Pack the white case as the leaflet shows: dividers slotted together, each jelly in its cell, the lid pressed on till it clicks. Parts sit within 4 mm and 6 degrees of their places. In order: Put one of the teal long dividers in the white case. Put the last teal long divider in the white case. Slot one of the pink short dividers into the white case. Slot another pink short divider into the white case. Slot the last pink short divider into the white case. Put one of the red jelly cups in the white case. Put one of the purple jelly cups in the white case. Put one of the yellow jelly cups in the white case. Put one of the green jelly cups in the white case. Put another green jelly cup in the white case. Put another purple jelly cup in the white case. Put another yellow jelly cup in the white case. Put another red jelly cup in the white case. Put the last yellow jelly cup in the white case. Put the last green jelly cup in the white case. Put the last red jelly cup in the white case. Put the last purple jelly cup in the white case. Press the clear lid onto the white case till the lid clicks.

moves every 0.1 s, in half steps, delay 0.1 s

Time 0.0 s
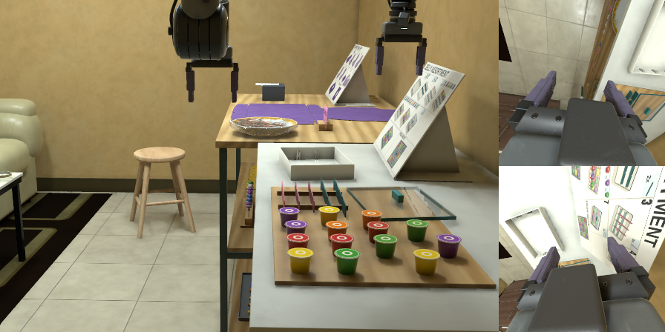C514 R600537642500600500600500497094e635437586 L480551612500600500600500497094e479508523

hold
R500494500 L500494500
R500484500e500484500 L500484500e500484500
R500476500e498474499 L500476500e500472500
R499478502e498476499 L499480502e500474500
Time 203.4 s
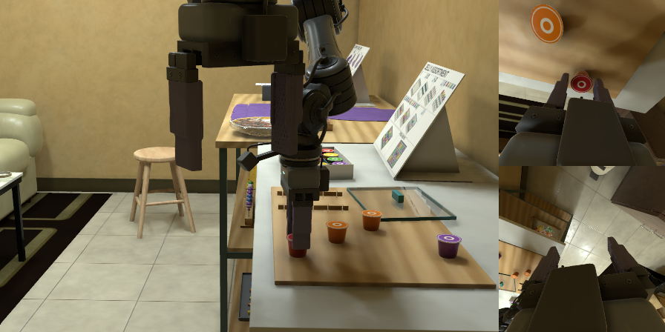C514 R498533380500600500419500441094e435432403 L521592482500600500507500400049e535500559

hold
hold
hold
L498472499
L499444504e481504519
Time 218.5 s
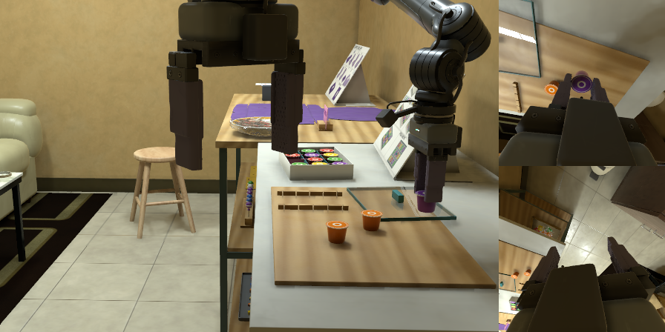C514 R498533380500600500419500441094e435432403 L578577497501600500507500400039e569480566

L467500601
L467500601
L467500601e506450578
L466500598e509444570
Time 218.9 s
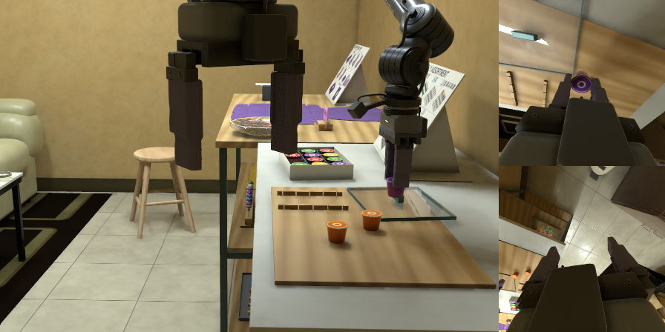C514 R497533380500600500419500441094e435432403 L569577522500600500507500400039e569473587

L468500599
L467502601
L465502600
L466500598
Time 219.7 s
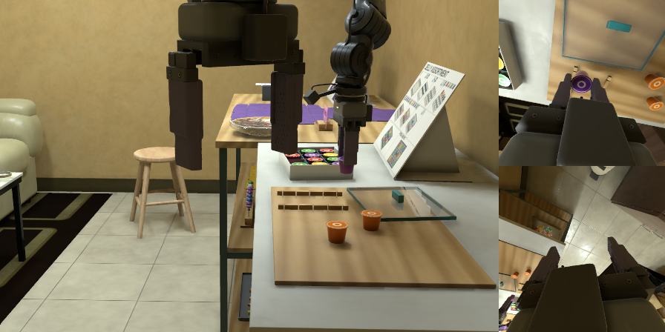C514 R497533380500600500419500441094e435432403 L553577567500600500507500400039e571447609

L468500599
L467500601
L467500601
L466500598
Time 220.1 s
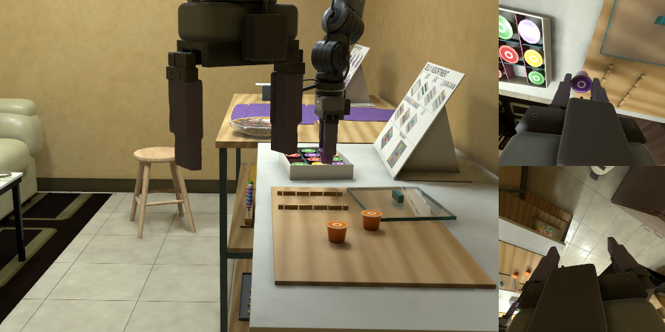C514 R497533380500600500419500441094e435432403 L546577589500600500507500400039e572439612

L466500598
L465500600
L467502601
L469502595
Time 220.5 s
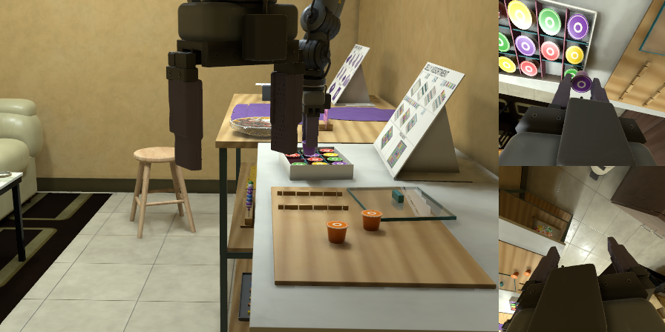C514 R497533380500600500419500441094e435432403 L538577611500600500507500400039e569437615

L473506575
L481512553
L491514527
L499514508
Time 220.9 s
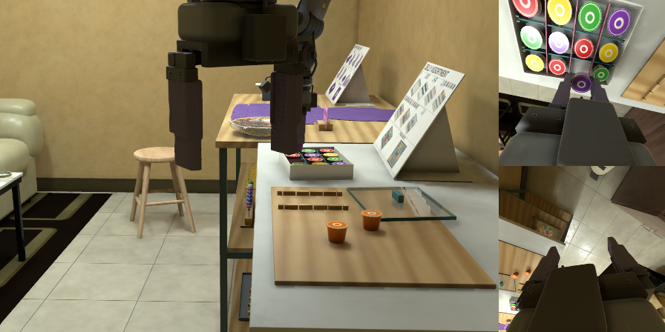C514 R497533380500600500419500441094e435432403 L533579626500600500507500400039e564440619

L501510498
L501506498
L500502500
hold
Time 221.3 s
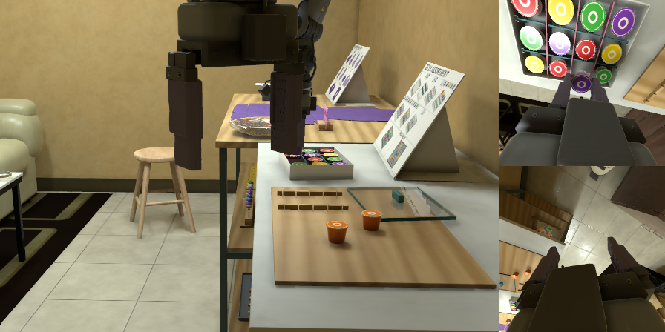C514 R497533380500600500419500441094e435432403 L533581626500600500507500400039e562441620

hold
L499516502
L499534502
L500542500
L500538500e484532499
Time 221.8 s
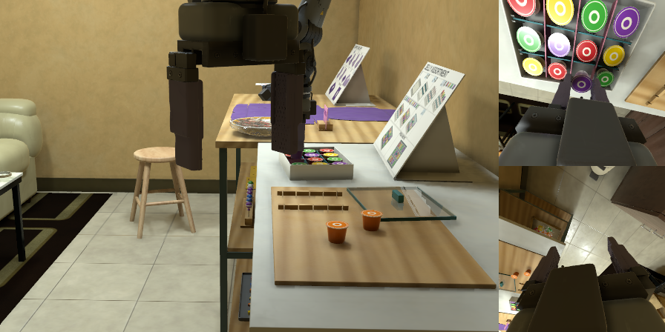C514 R497533380500600500419500441094e435432403 L532585627500600500507500400039e559444621

L500530500
L500520500
L499510502
hold
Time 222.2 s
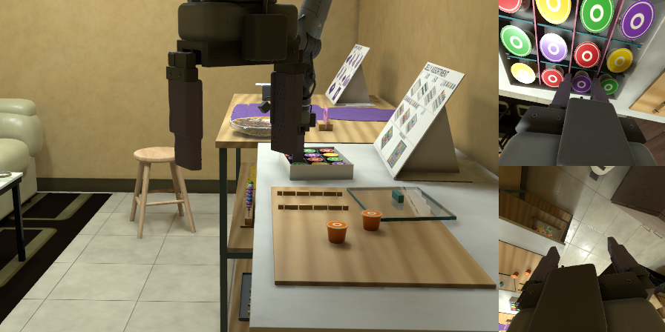C514 R497533380500600500419500441094e435432403 L533591626500600500507500400039e556450621

hold
L500502500500498500503
hold
hold
hold
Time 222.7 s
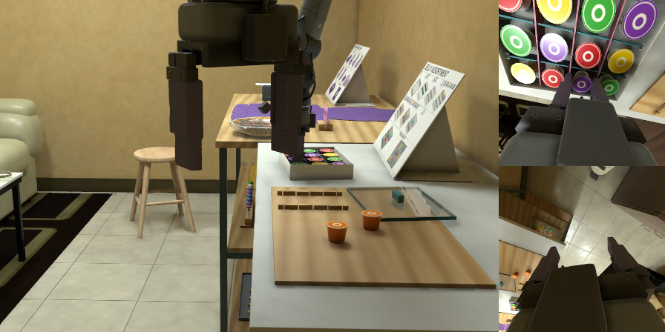C514 R497533380500600500419500441094e435432403 L532592627500600500508500400039e556450621

hold
hold
hold
L502474501
L503448497500500500486
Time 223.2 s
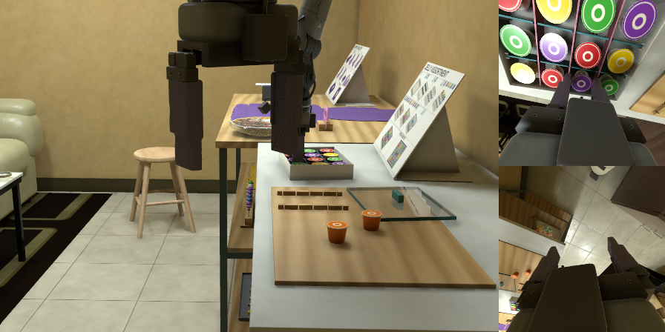C514 R498533380500600500419500441094e435432403 L532592627500600500508500400042e556450621

L514450483500492500500
L519466466500484500500
L526482454500474500500
L534494448500468500500
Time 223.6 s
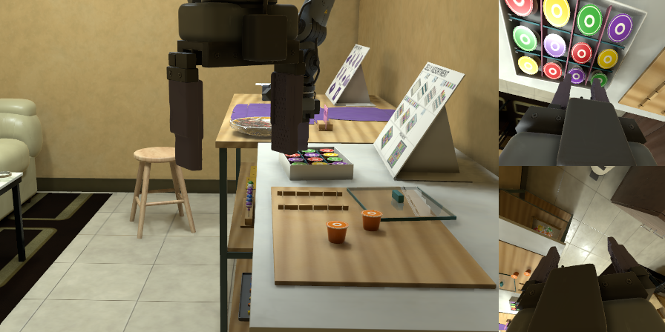C514 R498533380500600500419500441094e435432403 L535582623500600500514500401032e563442619

L538500443500464500500
L540500437500464500500
L538500437500464500500
L538500441500466500500
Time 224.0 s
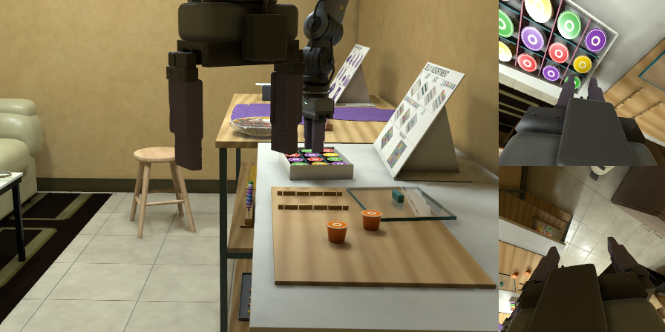C514 R497533380500600500419500441094e435432403 L543581610500600500540500408028e568439616

L530500455500472500500
L520500464499480502500
L514502469499484502500e485502514
L516502470500484500500e461504536
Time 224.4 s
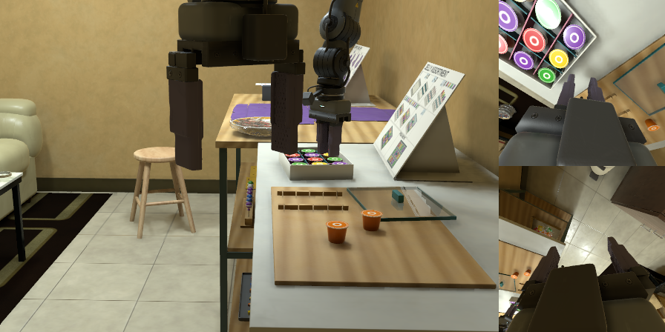C514 R498533380500600500419500441094e435432403 L549581600500600500558500418028e570439614

L519500468500480500500e443512546
L531500456500474500500e424526551
L541498446501468498500e406546549
L542498442501466498500e393568537
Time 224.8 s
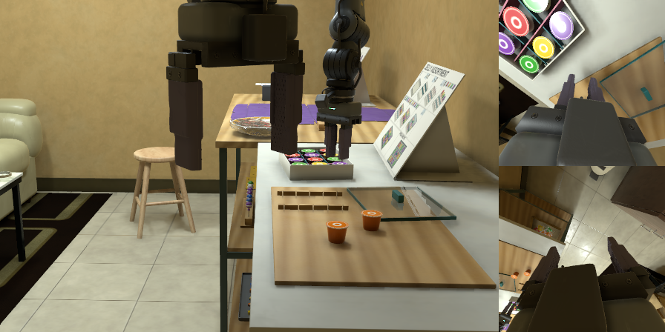C514 R497533380500600500419500441094e435432403 L555581591499600500571501430028e558442623

L541500440500464500500e387590516
L542500436500464500500e388606488
L540500435500464500500e397614462
L540500437500464500500e409616437
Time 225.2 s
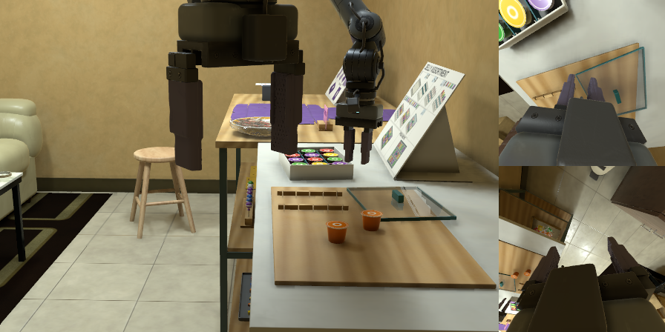C514 R497533380500600500419500441094e435432403 L564581578500600500588500452028e533461626

L540500437500464500500e422612416
L538500437500464500500e439602398
L534502442502464501500e453586394
L527502456503464499500e463562408
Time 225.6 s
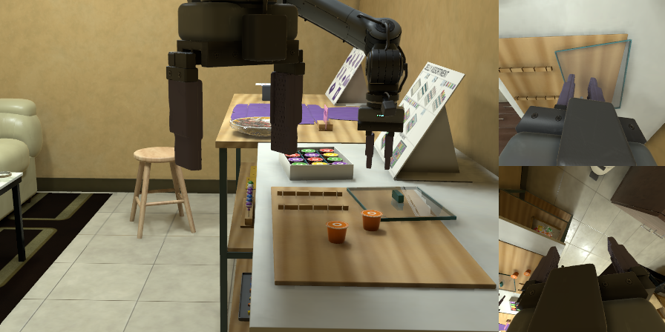C514 R497533380500600500419500441094e435432403 L573581564500600499598500479028e516486608

L521504467501470498500e472542425
L521512469500484500500e490528442
L518516470e502518461
L511512485e500508481
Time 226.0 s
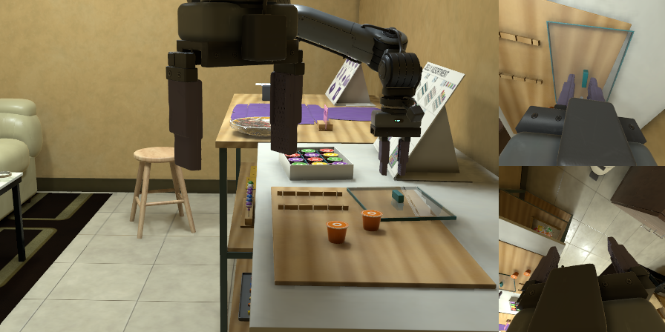C514 R497533380500600500419500441094e435432403 L578582556499600500600501499028e510496590

L503510499e496502494
hold
hold
hold
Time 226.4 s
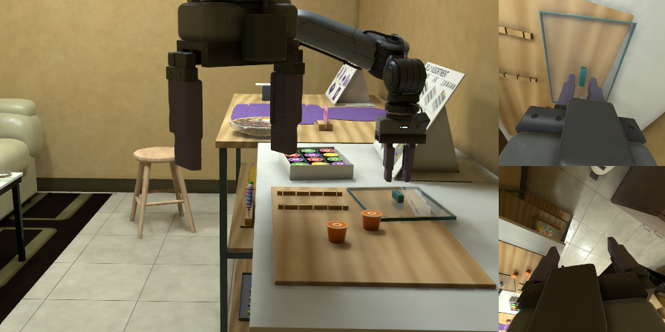C514 R497533380500600500419500441094e435432403 L580585554500600500600500499028e510498587

hold
L502512494500492500500e495504490
L503526490500486500500e492508480
L501532492500488500500e492508480
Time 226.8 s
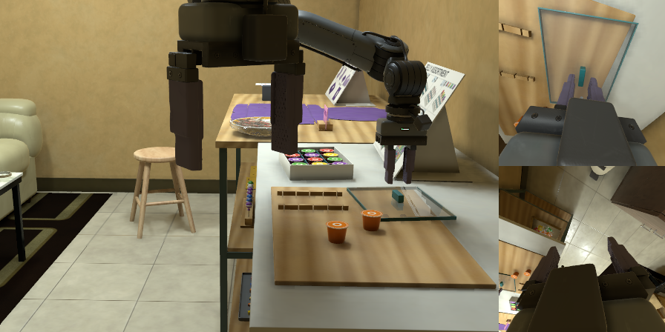C514 R498533380500600500419500441094e435432403 L580587553500600500600500504028e510498586

L501534496e494506485
L501532498500498500500e496504486
L501526498e496504488
L500514500e497502495
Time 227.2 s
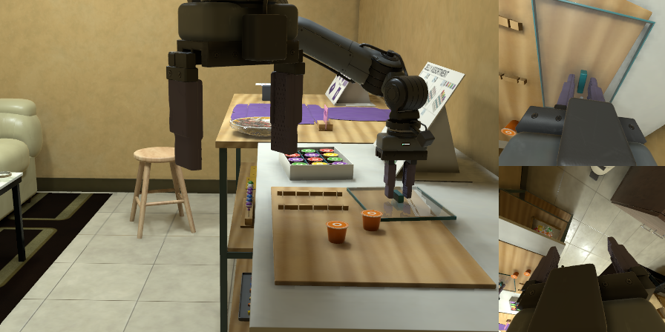C514 R497533380500600500419500441094e435432403 L580593552499600500600501508028e509499582

L499504502e498500499
hold
L500500500500500500472
hold
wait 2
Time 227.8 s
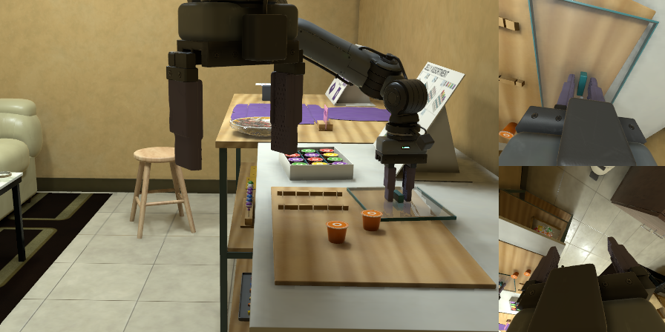C514 R497533380500600500419500441094e435432403 L580595552500600500600500508028e509500581

hold
hold
hold
hold
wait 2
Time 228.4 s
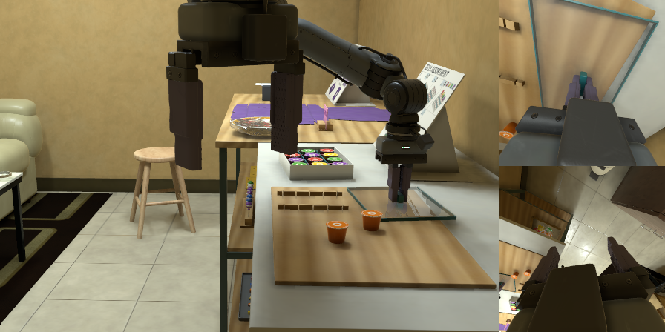C514 R497533380500600500419500441094e435432403 L580595552500600500600500508011e509500581

L500472500e477504482
L499442502e459506470
L491428516e454506466
L485428539
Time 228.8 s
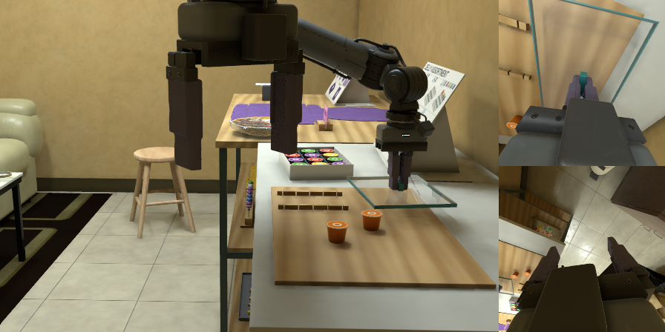C514 R497533380500600500419500441094e435432403 L580587552500600499600500508011e504500578

L471456570
L460488590
L454500601e462486525
L456500601e466484533
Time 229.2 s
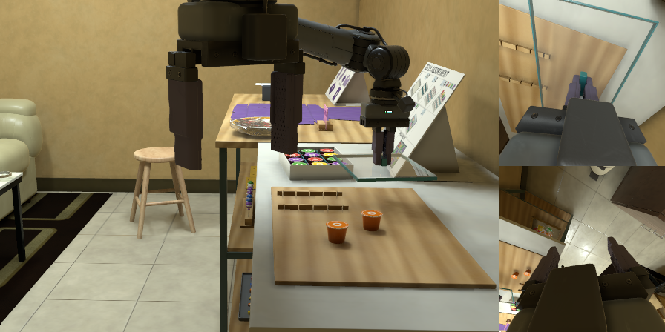C514 R497533380500600500419500441094e435432403 L574579566500600500600500508011e494500573

L457500599e470484532
L456500597
L457500599
L457500599
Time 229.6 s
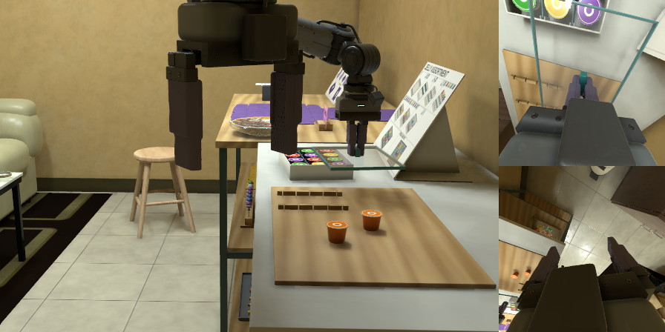C514 R497533380500600500419500441094e435432403 L562579591500600500600500508011e487496580

L457498599e477474549
L457500599e479468558
L457500599e483470551
L459498594e487474540
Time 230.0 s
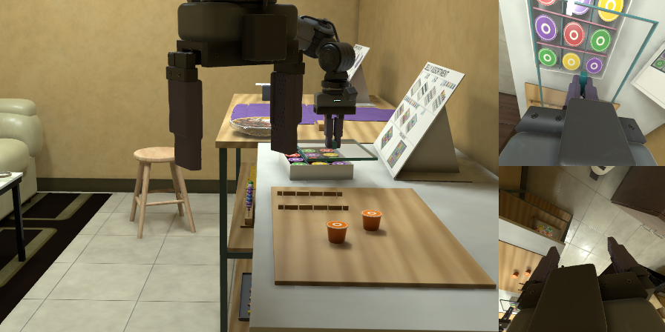C514 R497533380500600500419500441094e435432403 L552579613500600500600500508011e483491591

L466498577e492478531
L476500560
L487506532
L495510509
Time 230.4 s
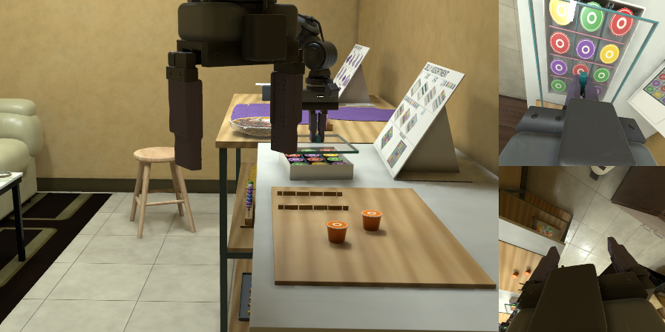C514 R497533380500600500419500441094e435432403 L546579629500600500600500508011e481486598

L499510497
L501508498
hold
L502502501
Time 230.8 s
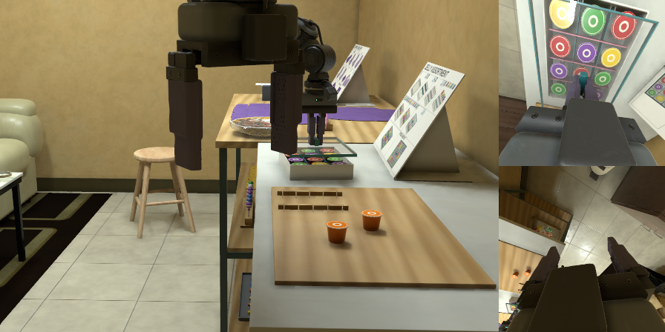C514 R497533380500600500419500441094e435432403 L545581629500600500600500508011e481486599

hold
hold
hold
L498510514503500497500
L496518526506500494500
